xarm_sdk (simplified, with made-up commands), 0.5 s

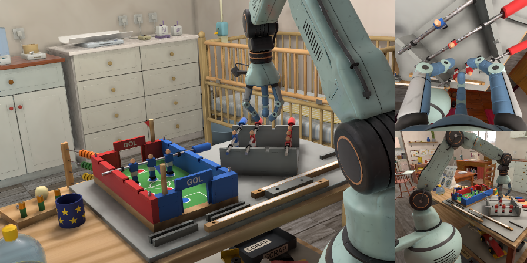R -177 -541 147, -6 -3 -100, -99 16 5, 28, tips 0 -22 147, 19 11 146, -18 11 146. Base. Camera 519 505 489, -41 -87 -29, -89 44 -7
arm.set_servo_cartesian([-177.3, -541.0, 147.3, 177.1, -2.3, -99.1])
arm.set_gripper_position(166)
arm.move_thumb(0.0, -22.1, 146.8)
arm.move_index(18.9, 11.2, 146.5)
arm.move_middle(-18.5, 11.3, 146.1)
base.move(0.0, 0.0, 0.0)

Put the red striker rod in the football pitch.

arm.set_servo_cartesian([-258.5, -533.7, 139.1, 179.9, -5.2, -128.4])
arm.set_gripper_position(168)
arm.move_thumb(0.0, -21.6, 146.3)
arm.move_index(19.1, 11.4, 146.6)
arm.move_middle(-18.5, 11.4, 146.1)
base.move(0.0, 0.1, 0.0)
